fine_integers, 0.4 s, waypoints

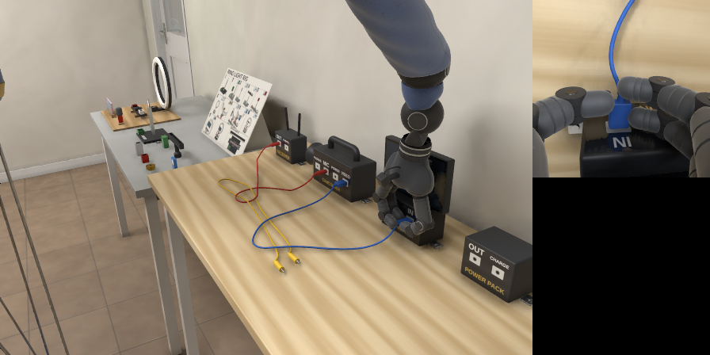R 551 -812 45, 10 13 -99, 55 82 17, 7, tips 0 -18 158, 15 6 160, -15 17 161. Base. Camera -353 -1015 558, 79 46 -40, 48 -87 -5
55059,-81188,4466,8980,29376,2418,686,0,-1781,15811,1517,571,16030,-1517,1739,16057,0,0,0

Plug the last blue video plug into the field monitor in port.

55200,-81207,4469,9010,29370,2405,2774,0,-2699,15807,1517,2575,15995,-1517,2525,15961,-21,19,-7
